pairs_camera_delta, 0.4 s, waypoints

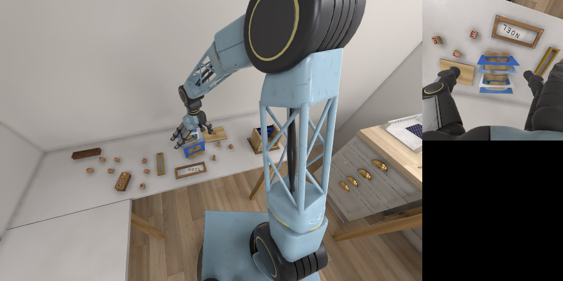R -80 -23 847, 0 63 78, -90 34 -27, 141, tips 0 -83 176, 30 123 159, 0 81 178, -30 125 157. Camera 825, 0 -63 -78

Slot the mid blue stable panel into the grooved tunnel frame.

position x=-22 y=+28 z=+25 rotation rx=+0.0 ry=-0.4 rz=-0.1 grip=+1 thumb thumb_x=+0 thumb_y=+0 thumb_z=+0 index index_x=+0 index_y=+2 index_z=-2 middle middle_x=+0 middle_y=+0 middle_z=+0 ring ring_x=+0 ring_y=+0 ring_z=+0
